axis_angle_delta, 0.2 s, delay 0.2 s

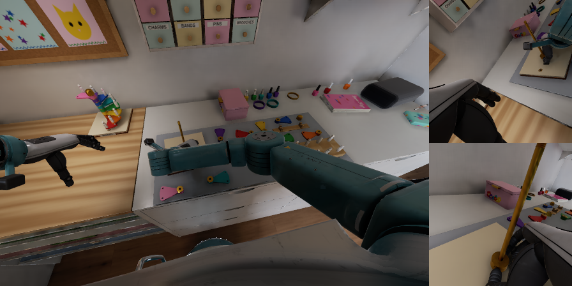R 510 30 21, 43 16 -89, 44 -90 4, 14, tips 18 27 106, 17 68 108, 6 44 64. L 416 304 171, 0 0 -100, -91 42 0, 96, tips 15 12 123, 21 -106 124, 4 -106 125. Base. Head -12 52. Camera 131 -15 538, 60 -13 -79, -21 -98 0

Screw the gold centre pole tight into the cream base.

right position: -0.2 0.3 -0.1; rotation: 0.00 0.00 1.00 44.9; gripper: 2.9; thumb: -0.3 -1.2 0.1; index: -0.1 0.9 -0.1; middle: 0.0 -0.1 0.8
left position: 0.0 -0.1 0.0
base: 0.0 0.0 0.0
head: 0.1 0.0
